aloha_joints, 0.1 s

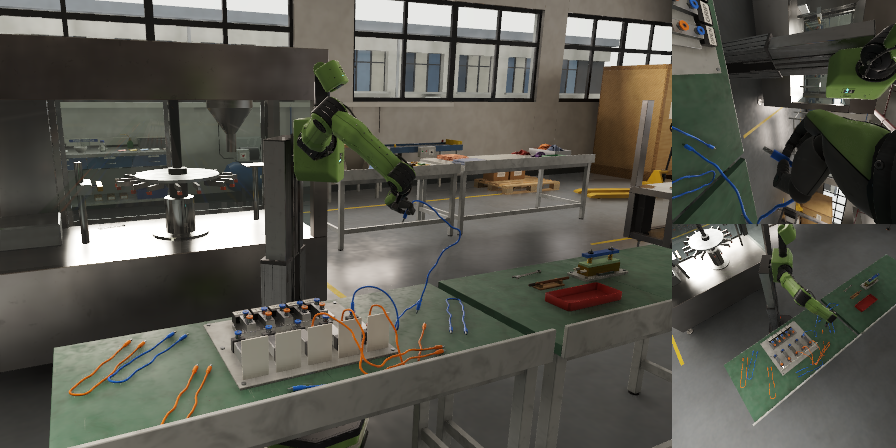R joints -41 121 88 74 -15, 439 -327 1239, 49 58 -65, -80 59 -8, 0, tips 18 35 106, 19 56 108, 6 45 62, -10 44 55. Torso joints 900. Base. Camera 635 -2060 1629, -24 94 -24, 97 25 1
[-0.713, 2.103, 1.539, 1.298, -0.258, 0.00, 0.018, 0.035, 0.106, 0.019, 0.056, 0.108, 0.006, 0.045, 0.062, -0.010, 0.044, 0.055, 0.900, 0.000, 0.000, 0.000]

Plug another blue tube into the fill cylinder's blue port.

[-0.775, 1.957, 1.509, 1.348, -0.291, 0.00, 0.019, 0.047, 0.101, 0.022, 0.042, 0.097, 0.006, 0.046, 0.062, -0.010, 0.044, 0.056, 0.900, 0.000, 0.000, 0.000]
